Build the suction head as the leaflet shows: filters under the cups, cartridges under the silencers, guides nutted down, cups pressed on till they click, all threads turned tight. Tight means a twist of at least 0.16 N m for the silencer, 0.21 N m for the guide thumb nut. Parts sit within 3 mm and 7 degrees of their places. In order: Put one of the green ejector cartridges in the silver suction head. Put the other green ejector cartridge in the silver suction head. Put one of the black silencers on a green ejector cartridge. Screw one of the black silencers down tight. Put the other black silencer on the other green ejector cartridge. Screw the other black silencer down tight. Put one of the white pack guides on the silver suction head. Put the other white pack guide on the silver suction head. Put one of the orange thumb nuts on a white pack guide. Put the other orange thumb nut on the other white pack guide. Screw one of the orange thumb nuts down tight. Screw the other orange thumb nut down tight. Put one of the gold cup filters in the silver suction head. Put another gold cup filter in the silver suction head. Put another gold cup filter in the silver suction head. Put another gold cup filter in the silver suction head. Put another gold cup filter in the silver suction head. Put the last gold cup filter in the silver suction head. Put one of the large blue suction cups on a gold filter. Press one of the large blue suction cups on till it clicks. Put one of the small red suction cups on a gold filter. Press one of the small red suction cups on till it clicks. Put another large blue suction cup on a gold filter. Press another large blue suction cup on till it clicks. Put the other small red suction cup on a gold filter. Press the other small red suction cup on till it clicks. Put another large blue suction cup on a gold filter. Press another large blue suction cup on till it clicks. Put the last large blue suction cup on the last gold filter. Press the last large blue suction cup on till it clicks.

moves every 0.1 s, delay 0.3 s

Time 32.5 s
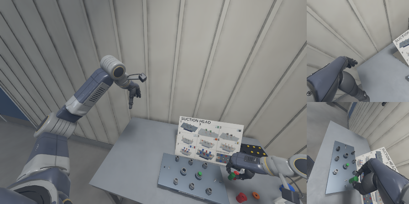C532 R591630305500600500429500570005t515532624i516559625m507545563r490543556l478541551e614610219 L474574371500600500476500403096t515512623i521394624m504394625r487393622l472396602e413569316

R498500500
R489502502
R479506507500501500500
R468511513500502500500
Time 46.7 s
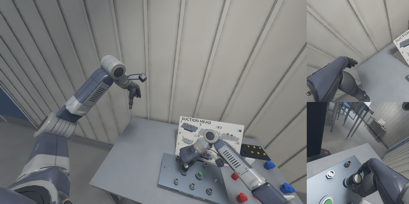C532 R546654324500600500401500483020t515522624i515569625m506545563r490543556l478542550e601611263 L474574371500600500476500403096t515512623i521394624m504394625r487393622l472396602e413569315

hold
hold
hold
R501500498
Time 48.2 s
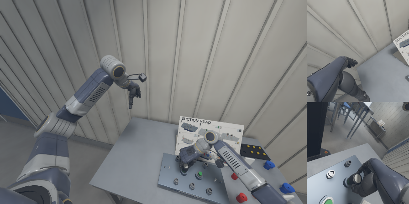C532 R546655324500600500401500483020t515522624i515569625m506545563r490543556l478542550e601612263 L474574371500600500476500403096t515512623i521394624m504394625r487393622l472396602e413569315

R500505499
R500505499
R500504498
R500504498
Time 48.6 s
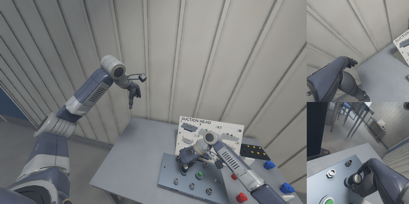C532 R546658324500600500402500483020t515522624i515569625m506545563r490543556l478542550e600613262 L474574371500600500476500403096t515512623i521394624m504394625r487393622l472396602e413569315

R500504499
R500505499
hold
R500501499
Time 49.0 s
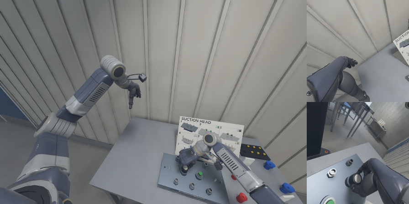C532 R546660324500600500401500483020t515522624i515569625m506545563r490543556l478542550e600613262 L474574371500600500476500403096t515512623i521394624m504394625r487393622l472396602e413569315

hold
hold
R500500499500509500500
R500500499500520500500e504508483
R500501499500534500500
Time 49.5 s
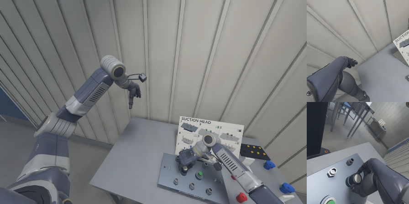C532 R546661324500600500402500483020t515522624i515569625m506545563r490543556l478542550e599614262 L474574371500600500476500403096t515512623i521394624m504394625r487393622l472396602e413569315

R500501498500545500500
R500501498500550500500
R500501499500552500500
R500501499500552499500
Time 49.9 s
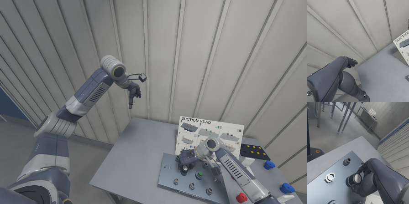C532 R546661324500600500402500521020t515523624i515569625m506545563r490543556l478542550e600621249 L474574371500600500476500403096t515512623i521394624m504394625r487393622l472396602e413569315

R500501499500552499500
R500500499500552500500
R500500499500551500500
R499500498500549499500e471509502
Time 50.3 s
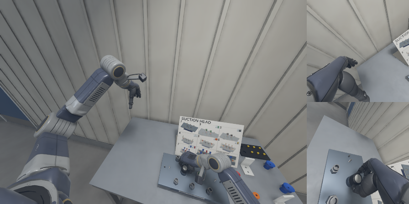C532 R546661325500600499438500578019t513523624i515569625m506545563r490543556l478542550e591630237 L474574371500600500476500403096t515512623i521394624m504394625r487393622l472396602e413569315

R499500498500547499500
R500501498500546499500
R500501498500547499500
R500500498500549499500e500488551
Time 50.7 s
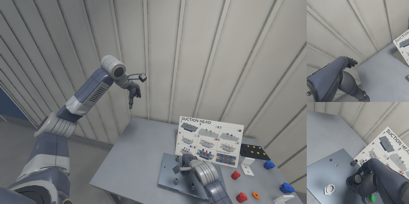C532 R546661325499600500518500598019t513523624i515569625m506545563r490543556l478542550e573638233 L474574371500600500476500403096t515512623i521394624m504394625r487393622l472396602e413569315

R499500498500548499500
R499500498500530500500t504520495
R499499498499511500500
R499499498
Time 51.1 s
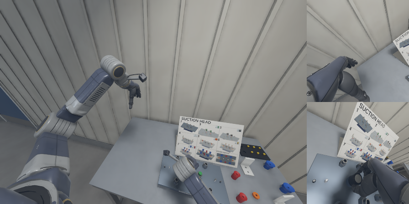C532 R546661325500600501573500569019t513523624i515569625m506545563r490543556l478542550e573635247 L474574371500600500476500403096t515512623i521394624m504394625r487393622l472396602e413569315

hold
R499500499500499500500t503515497i502484496
R499500499500495500500t501505499i501495499
R500499498499489500500t500499500i500501500
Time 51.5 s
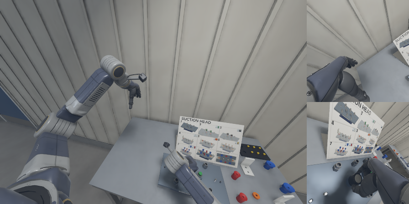C532 R546661324500600500589500546019t514523624i515569625m506545563r490543556l478542550e570633254 L474574371500600500476500403096t515512623i521394624m504394625r487393622l472396602e412569315

R501500498499473500500t499498500i500502500
R501500499500457500500t499496500i500502500e510509460
R501500498500452500500t499496500i500504500
R500499497500453500500t500496500m500499505r500498504l500499503
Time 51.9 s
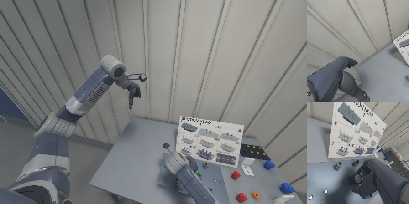C532 R546661324500600500581500558022t515522624i515572626m506545563r490543556l478542550e572635248 L474574371500600500476500403096t515512623i521394624m504394625r487393622l472396602e413569315

R500499498501454500500t501498500m500499506e499504471
R500499500501454500500t501500500m500500506r500498507l501498506
R501500500500452500500m500500506r500500504l500499503
R501500499500450501500m500500505r500500504
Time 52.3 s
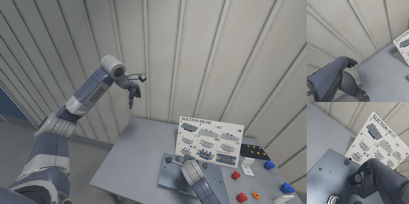C532 R546661324500600499524501597027t514517624i515575626m506544565r490542558l478541552e573638232 L474574371500600500476500403096t515512623i521394624m504394625r487393622l472396602e413569316

R502501498499448501500m500500504l500500502
R502500498499448500500r500500502
R501499499500448501500r500500502 L500499498
R500499499500448501500l501500502
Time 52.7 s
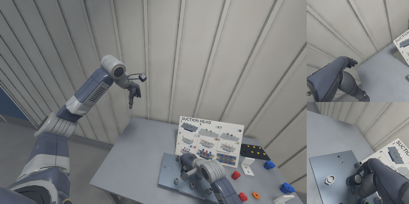C532 R546661324501600500452500588027t515518624i515576626m506544573r490541564l478540556e589632235 L474574371500600500476500403096t515512623i521394624m504394625r487393622l472396602e413569315

R499498499499448501500r500499501
R499498499499448501500
R500498500500448501500e497469552
R500499500500448500500
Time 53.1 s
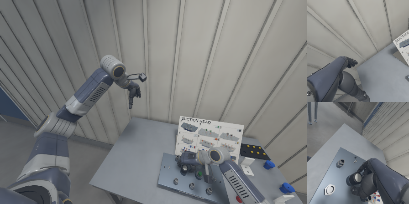C532 R546661324501600500404501528027t515518624i515576626m506544574r490541566l479539559e600619252 L474574371500600500476500403096t515512623i521394624m504394625r487393622l472396602e412569315

R500499499500448500500
R499498498500452500500
R500498499500470500500
hold
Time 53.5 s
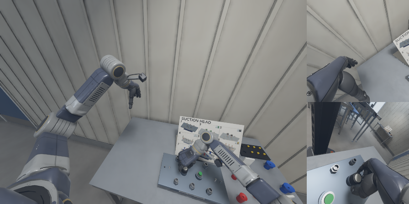C532 R546661324501600500413500450027t515518624i515576626m506544574r490540566l479540559e596607273 L474574371500600500476500403096t515512623i521394624m504394625r487393622l472396602e412569315

hold
R501500498500500500500
Re500496502
hold
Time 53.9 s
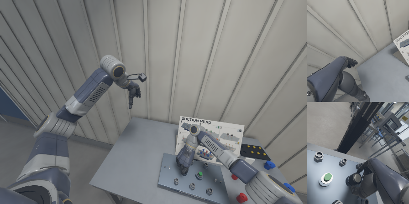C532 R546661324500600500437500423027t515518624i515576626m506544574r490540566l479540559e592603279 L474574371500600500476500403096t515512623i521394624m504394625r487393622l472396602e413569315

hold
Rt500504500i500495500
R500500499500501500500t500511500i500494500
R500499498500502500500t500505500i500494500
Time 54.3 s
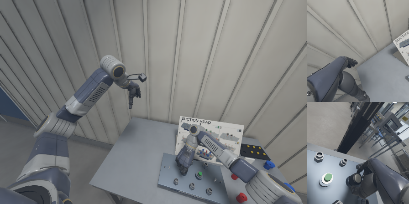C532 R546661324500600500437500422027t515518624i515576626m506544574r490540566l479540559e592602280 L474574371500600500476500403096t515512623i521394624m504394625r487393622l472396602e412569315

R500499498501503500500t501500500i500498500
R500500498501509500500t501507498i501491498m500500499r500500499
R501500499500517500500t502516496i502484496m500500497r500500497l500500497
R501499499500531500500t502521494i503480494
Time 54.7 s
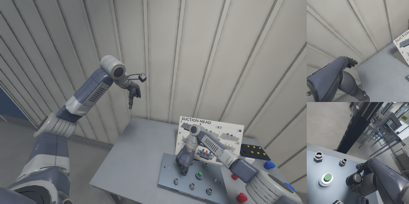C532 R546661324500600500436500423021t514522625i515572626m506544574r490540566l479540559e592603279 L474575371500600500476500403096t515512623i521394624m504394625r487393622l472396602e413569315

R501499498500543500500m500500497r500500497e519520464
R501499498500549500500t503520495i503480494m500500497r500500497l501501498
R501499498501550500500m500500497r500500497l501501498
R500499498501551500500m500500497r500500497l500501498e504525452
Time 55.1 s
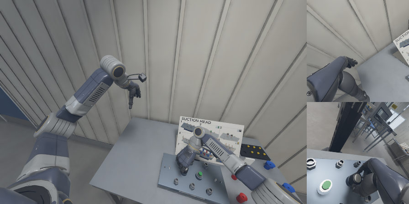C532 R546661324501600500412501452018t514524624i515570625m506544571r490540563l479540557e599609268 L474575371500600500476500403096t515512623i521394624m504394625r487393622l472396602e413569315

R500499498500551500500
R500500498500550500500t505520495m500500497r500501497l500500498
R500500498501550500500
R500499498501550500500m500500497l500501498
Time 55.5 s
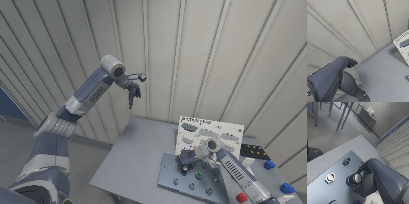C532 R546661324501600500404501527018t513524624i516570625m507544567r490540560l479541554e600621248 L474574371500600500476500403096t515512623i521394624m504394625r487393622l472396602e412569315

R499499498500550499500m500501498r499501498l500501498
R499499499500550499500
R499499499500550499500
R499499498500548499500m500500499r500502499
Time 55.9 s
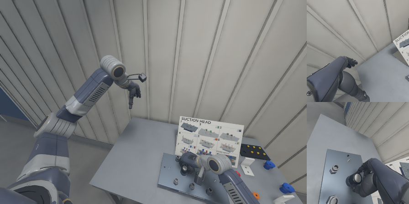C532 R546661324500600500449500586018t514524624i516570625m507544564r490541557l478541552e586633233 L474575371500600500476500403096t515512623i521394624m504394625r487393622l472396602e412569315

R499499498500546499500e489502519
R499499499500546499500
R500499499500547499500
R500499499500549499500
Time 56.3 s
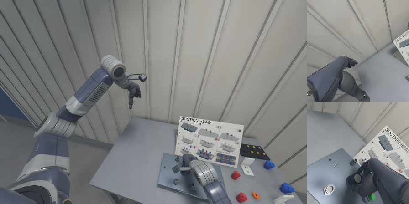C532 R546661324499600500521501598019t514524624i516570625m507545563r490542556l478542551e573638233 L474574371500600500476500403096t515512623i521394624m504394625r487393622l472396602e413569315

R499499499500547499500e493486550
R499498500500529499500
R499498500500510499500t506520495
R500498499
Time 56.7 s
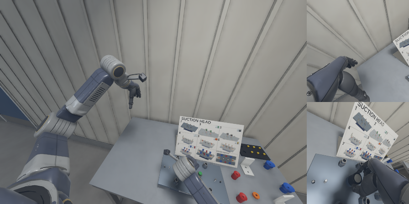C532 R546661324499600500580501560019t514524624i516569625m507545562r490543555l478542551e571634252 L474574371500600500476500403096t515512623i521394624m504394625r487393622l472396602e413569315

hold
Rt504516496i501485496
R499499500499495499500t500505499i500495499
R499500500499489499500t498499500i500501500
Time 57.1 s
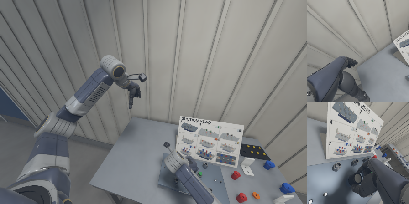C532 R546661324500600501590500544019t515523624i516569625m507545562r490543555l478542551e571633254 L474574371500600500476500403096t515512623i521394624m504394625r487393622l472396602e413569315

R500500499500473500500t499498500i501502500
R500500499500457500500t499497500i501503500
R501500498500451500500t500497500i501503500e504510454
R500499498500452500500i500502500
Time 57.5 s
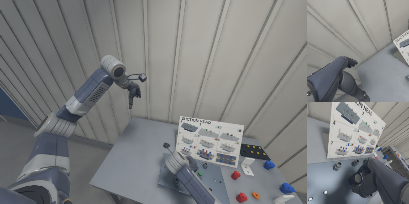C532 R546661324500600500583500556022t514522624i515572625m507545562r490543555l478542551e573634249 L474575371500600500476500403096t515512623i521394624m504394625r487393622l472396602e413569315

R500499498500453499500t501498500i500501500m500499505r500499502l500499501e500504470
R500500499501453500500i499501500m500498507r500498506l501498505e511498482
R500500499501451500500m500499509r500499504l500499504
R501501499500449500500m500500506r500499506l500499503
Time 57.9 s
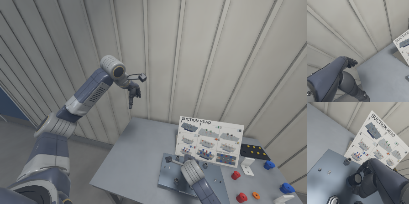C532 R546661325500600499526501596026t514519624i516574625m507545563r490543556l478542551e573638232 L474574371500600500476500403096t515512623i521394624m504394625r487393622l472396602e413569316

R501501498499448500500m500501504r500499505l501498503
R502500498499448501500r500499505
R501500498499449501500r500500502l501499502
R500499499500449501500m500500501r500500501l500500501
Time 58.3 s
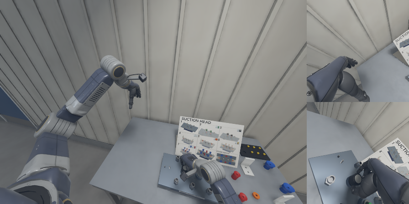C532 R546661325501600500453500588027t515518624i515575625m507543572r490541562l478540556e590631235 L474575371500600500476500403096t515512623i521394624m504394625r487393622l472396602e413569315

R499498499500448501500
R500498499500448500500l500501501
R500499500500449500500
R499499499499449500500l500501501
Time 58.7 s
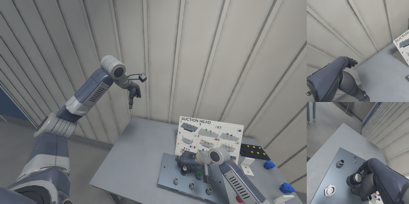C532 R546662324501600500408501539027t515518624i515575625m507544574r490540565l479538558e600621247 L474575371500600500476500403096t515512623i521394624m504394625r487393622l472396602e412569315

R499499499499449500500e482471549
R500499499500452500500
R500498499500470500500
hold
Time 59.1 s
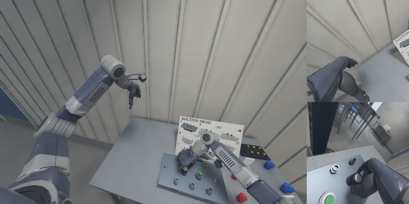C532 R546661324500600500412500453027t515518624i515575625m507544574r490540566l479539559e596607273 L474575371500600500476500403096t515512623i521394624m504394625r487393622l472396602e412569315

R501500498500499500500
hold
hold
Rt500504500i500496500
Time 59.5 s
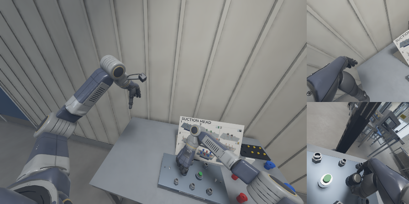C532 R546661324500600500434500425027t515518624i515575625m507544574r490540566l479539559e593603279 L474574371500600500476500403096t515512623i521394624m504394625r487393622l472396602e413569315

R500499499500501500500t500507500i500492500
R500499499501502500500i501495499
R501499499501504500500t500502500i500499500
R501499499500509500500t501506499i501493499m500500499
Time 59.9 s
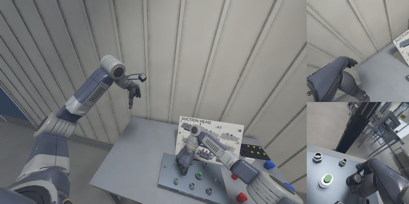C532 R546661324500600500434500425026t515519624i515575625m507544574r490540566l479539559e592603279 L474574371500600500476500403096t515512623i521394624m504394625r487393622l472396602e412569315

R500500498500516500500t501513497i501485497m500500497r500500497l500500497
R500500498500530500500t502519495i502479494l501500497e515512477
R501500499500543500500m500500497r500500497
R501500499500548500500t503520495i503480495m500500497r500500497l501501498
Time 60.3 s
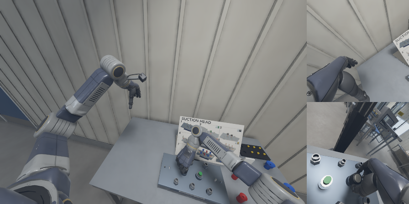C532 R546661324500600500426500432020t515523624i515571625m507544573r490540566l479539559e595605275 L474574371500600500476500403096t515512623i521394624m504394625r487393622l472396602e413569315

R501499498501549500500m500500497l501500498e510524454
R501500498501549500500m500500497r500500497l500500498
R500500498500549501500i503479494m500500497r500500497l500500498
R500500498500548500500
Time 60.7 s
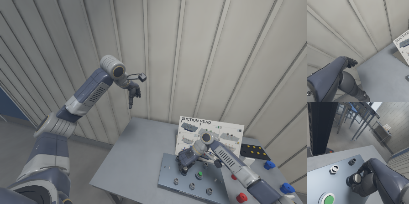C532 R546661324501600500400501490018t515524624i515570625m507544569r490540562l479540556e602615257 L474574371500600500476500403096t515512623i521394624m504394625r487393622l472396602e412569315

R500500498500548500500i502479494m500500497r500501498l500501498
R500500498500549500500
R499500498500549500500
R499500499500549499500m500501498r499501499l500501499
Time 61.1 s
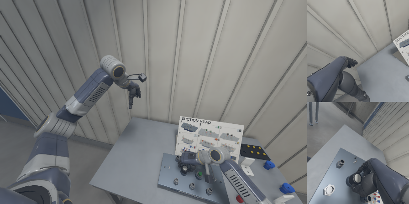C532 R546661324500600500420500560018t514524624i516570626m507544566r490540559l479540553e596626239 L474575371500600500476500403096t515512623i521394624m504394625r487393622l472396602e412569315

R500500499500548499500e459517494
R500500498500547499500
R500500498499545499500i503480494r500501499
R500500498499544499500
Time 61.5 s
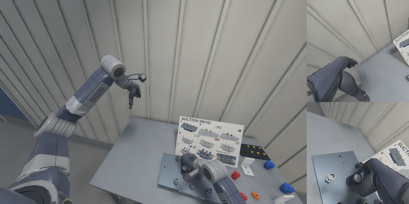C532 R546661325499600500483500598019t515523624i515569625m507544563r490541557l478541552e578637230 L474574371500600500476500403096t515512623i521394624m504394625r487393622l472396602e413569315

R500500498500545499500e504492541
R500500498500547499500
R500499499500545499500
R499499499499528499500
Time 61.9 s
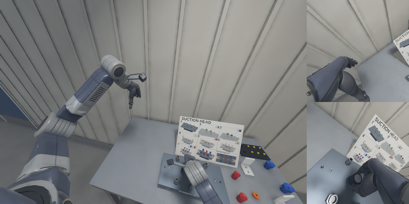C532 R546661324499600500542500591019t515523624i515569625m507545562r490542556l478542551e573637236 L474574371500600500476500403096t515512623i521394624m504394625r487393622l472396602e413569315

R499499499499510499500
hold
hold
R500499499500499500500t502515496i502485496
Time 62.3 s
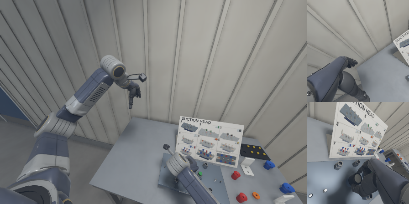C532 R546661324500600501585500552019t515523624i515569625m507545562r490542556l478542551e571634252 L474574371500600500476500403096t515512623i521394624m504394625r487393622l472396602e413569315

R500499499500496500500t501505499i501495499
R500500499500489500500t500499500i500501500
R500500499499473500500t499498500i500502500e509505477
R501501498499458500500t499497500i500503500
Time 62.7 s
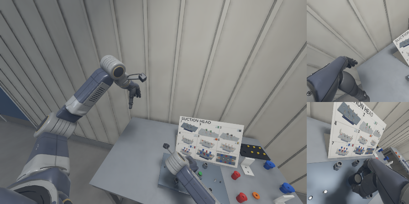C532 R546661324500600501586500552019t515523624i514570625m507545562r490542556l478542551e571634252 L474574371500600500476500403096t515512623i521394624m504394625r487393622l472396602e413569315

R501501497500454500500t499496500i500504500e502509456
R500499498501455500500t500496500m500499505r500499502l500499502
R500499499501455500500t501498500i501502500m500499506r500498506l501498506e502502474
R500499499500454500500m500500507r500500505
